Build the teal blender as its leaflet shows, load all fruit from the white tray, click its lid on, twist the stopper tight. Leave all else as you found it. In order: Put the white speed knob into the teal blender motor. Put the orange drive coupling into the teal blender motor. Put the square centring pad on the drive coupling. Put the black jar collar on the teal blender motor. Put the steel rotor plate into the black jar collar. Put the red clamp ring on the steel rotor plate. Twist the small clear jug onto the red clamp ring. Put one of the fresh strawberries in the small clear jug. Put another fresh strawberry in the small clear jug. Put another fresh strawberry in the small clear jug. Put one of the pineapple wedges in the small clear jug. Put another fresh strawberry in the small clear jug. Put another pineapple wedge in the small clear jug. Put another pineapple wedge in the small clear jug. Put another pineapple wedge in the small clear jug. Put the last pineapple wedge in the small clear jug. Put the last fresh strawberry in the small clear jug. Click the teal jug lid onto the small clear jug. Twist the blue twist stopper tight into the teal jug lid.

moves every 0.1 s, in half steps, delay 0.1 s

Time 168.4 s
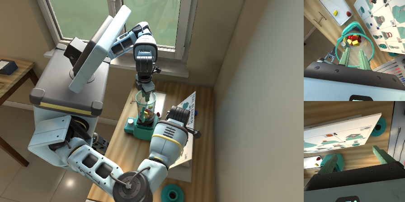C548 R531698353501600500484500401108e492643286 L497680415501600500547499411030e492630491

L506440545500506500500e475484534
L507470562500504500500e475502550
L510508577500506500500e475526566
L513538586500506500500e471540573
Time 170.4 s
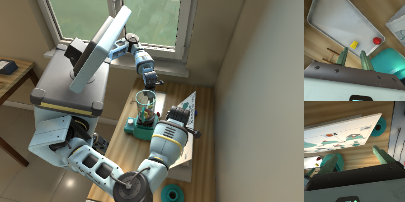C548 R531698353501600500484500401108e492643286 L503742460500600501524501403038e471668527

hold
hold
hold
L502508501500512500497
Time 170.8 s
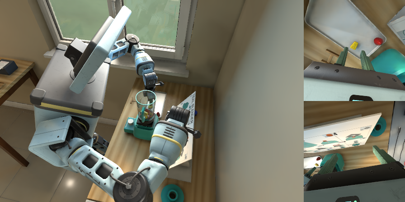C548 R531698353501600500484500401108e492643286 L503743460500600500524500403038e471668527

L502516501500524500500
L499526502500526500497
L497534500500524500497
L499540502500516500500
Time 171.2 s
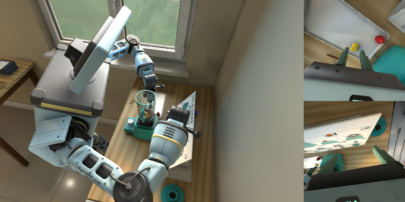C548 R531698353501600500484500401108e492643286 L503747460500600500508500400032e471669527

L502540501500506500497
L500530500
L500514500498500499497
L500504500
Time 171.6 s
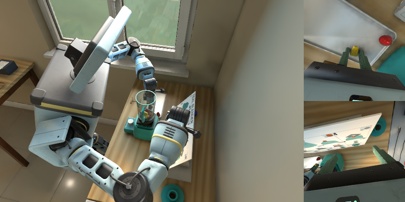C548 R531698353501600500484500401108e492643286 L503754460500600500503500400026e472673525

L500500500500500500497
L500500500
L500500500500498500497
hold
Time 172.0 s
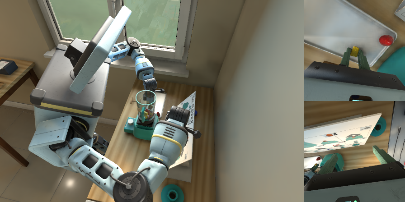C548 R531698353501600500484500401108e492643286 L503755460500600500503500400022e472673526

L500500500500500500497
hold
hold
L502500501500500500497
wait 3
L498478499
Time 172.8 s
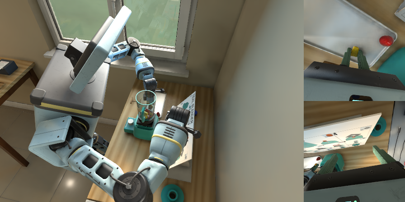C548 R531698353501600500484500401108e492643286 L503755461500600500503500400021e472673526

L498452499
L500424497e496460507
L500406497
L500394497
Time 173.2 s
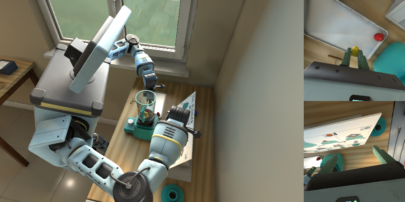C548 R531698353501600500484500401108e492643286 L503742460500600500503500400021e471669527

L497394495502500501500
L498392490
L498394487e507448492
L497394482
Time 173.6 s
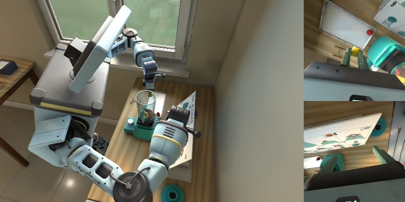C548 R531698353501600500484500401108e492643286 L502718459501600500503500400021e470659528

L496392478
L497396473
L496398468e519448475
L494402458e522442469
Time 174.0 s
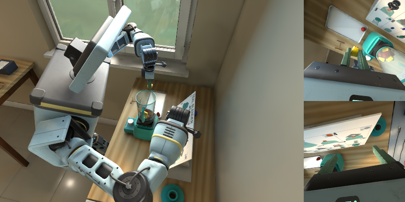C548 R531698353501600500484500401108e492643286 L502695454501600500503500400021e473648525

L492404448e528444458
Re499494502 L491412437e532444445
L490430426e536446434
L489450411e540452423
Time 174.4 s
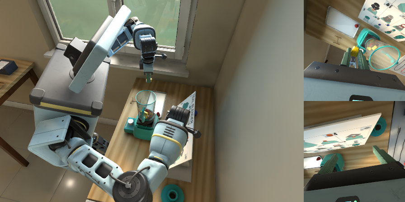C548 R531698353500600500484500401108e492643286 L500675441500600500503500400021e478635515

L489468403e538460422
L486500406e538478422
L488524416e535492429
L494548442e528510455
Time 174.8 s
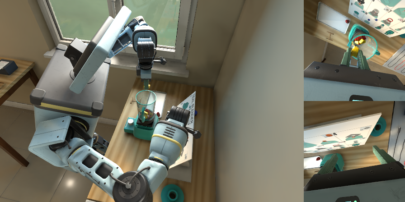C548 R531698353501600500484500401108e492643286 L498671421500600501503501400021e487626498

L496566468e523526480
L501578487e518534494
L500586497e517542502
Re500500500 L500568500e510534504
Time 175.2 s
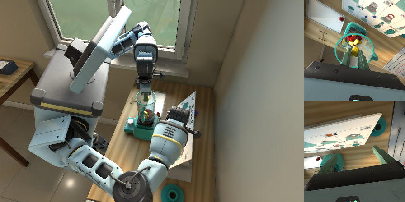C548 R531698353501600500484500401108e492643286 L497684415500600501503501400021e493631491

L500548500498500499509e507524501
L500524500
hold
hold
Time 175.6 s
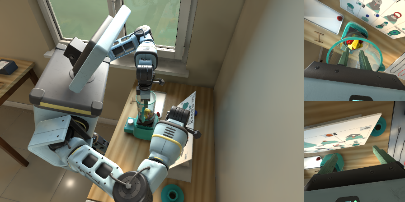C548 R531698353501600500484500401108e492643286 L497695415500600500503500400030e495636491

hold
hold
hold
L500478500
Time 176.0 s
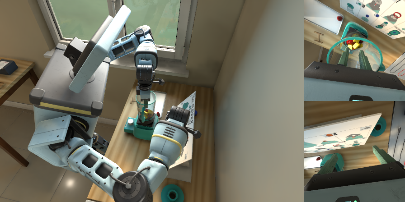C548 R531698353501600500484500401108e492643286 L497695415501600500503500400030e495636491

L500452500
L500432500
L503426503502500501509
L519438511502498501500e485470508
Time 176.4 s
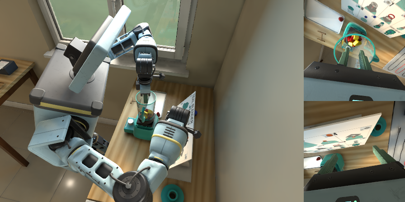C548 R531698353501600500484500401108e492643286 L497684415501600500503500400030e493632491

L537458524500492500500
L560478544500484500500
L574492559500478500500
L570522566500474500500
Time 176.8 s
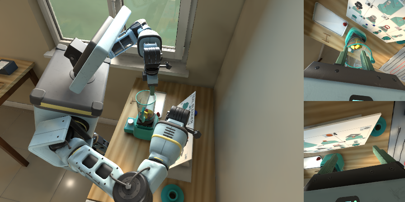C548 R531698353501600500484500401108e492643286 L507675422500600500512500401039e490629495

L559546567500472500500e485528548
L538570560500472500500
L524586552501472498500
L510596540501472498500
